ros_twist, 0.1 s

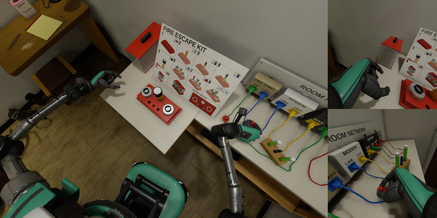R 691 -351 34, 70 -16 -69, -21 -98 1, 3, tips 15 33 125, 16 58 126, 7 45 63, -10 43 56, -22 42 51. L 608 344 98, 35 -71 -62, -90 -43 -1, 28, tips 15 -17 124, 15 -76 125, 6 -43 74, -10 -40 66, -21 -39 59. Base. Camera 401 -132 754, 24 26 -94, 44 -89 -13

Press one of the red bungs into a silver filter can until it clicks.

right_twist: {linear: {x: 0.011, y: -0.014, z: -0.031}, angular: {x: 0.00, y: 0.00, z: 0.00}}
right_gripper: {position: 0.000}
right_thumb: {thumb_x: 0.000, thumb_y: 0.000, thumb_z: 0.000}
right_index: {index_x: 0.000, index_y: 0.000, index_z: 0.000}
right_middle: {middle_x: 0.000, middle_y: 0.000, middle_z: 0.000}
right_ring: {ring_x: 0.000, ring_y: 0.000, ring_z: 0.000}
right_little: {little_x: 0.000, little_y: 0.000, little_z: 0.000}
left_twist: {linear: {x: 0.000, y: 0.000, z: 0.000}, angular: {x: 0.00, y: 0.00, z: 0.00}}
left_gripper: {position: 0.028}
left_thumb: {thumb_x: 0.000, thumb_y: 0.000, thumb_z: 0.000}
left_index: {index_x: 0.000, index_y: 0.000, index_z: 0.000}
left_middle: {middle_x: 0.000, middle_y: 0.000, middle_z: 0.000}
left_ring: {ring_x: 0.000, ring_y: 0.000, ring_z: 0.000}
left_little: {little_x: 0.000, little_y: 0.000, little_z: 0.000}
cmd_vel: {linear: {x: 0.000, y: 0.000}, angular: {z: 0.00}}
